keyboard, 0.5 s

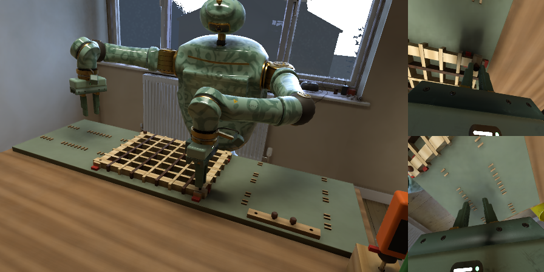R -385 326 917, 0 100 0, -67 0 -74, 30. L 22 390 609, 0 100 0, -36 0 -93, 13. Base. Camera 1231, 3 39 92, 100 -8 0

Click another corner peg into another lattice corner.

L> f8 x13
